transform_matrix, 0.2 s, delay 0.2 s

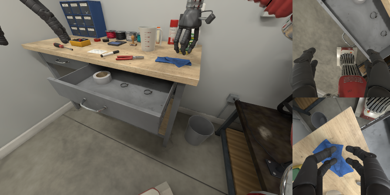R 599 -383 986, 0 0 -100, -28 96 0, 22, tips 18 -19 146, 18 19 146, -18 19 146, -18 -19 146. L 582 145 1072, 0 0 -100, 0 -100 0, 126, tips 18 74 147, 18 -74 147, -18 -74 147, -18 74 147. Camera 187 -30 1131, 70 -27 -66, -36 -93 0
right matrix: -0.959 -0.283 -0.001 0.599 -0.283 0.959 -0.001 -0.383 0.002 0.000 -1.000 0.986; gripper: 0.022; thumb: 0.018 -0.019 0.146; index: 0.018 0.019 0.146; middle: -0.018 0.019 0.146; ring: -0.018 -0.019 0.146
left matrix: 1.000 0.000 -0.002 0.582 0.000 -1.000 0.000 0.145 -0.002 0.000 -1.000 1.072; gripper: 0.126; thumb: 0.018 0.074 0.147; index: 0.018 -0.074 0.147; middle: -0.018 -0.074 0.147; ring: -0.018 0.074 0.147

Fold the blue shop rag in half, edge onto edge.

right matrix: -0.726 -0.687 -0.003 0.601 -0.687 0.726 -0.002 -0.378 0.004 0.001 -1.000 0.972; index: 0.018 0.019 0.147; middle: -0.018 0.020 0.146
left matrix: 1.000 0.000 -0.001 0.582 0.000 -1.000 0.000 0.145 -0.001 0.000 -1.000 1.072
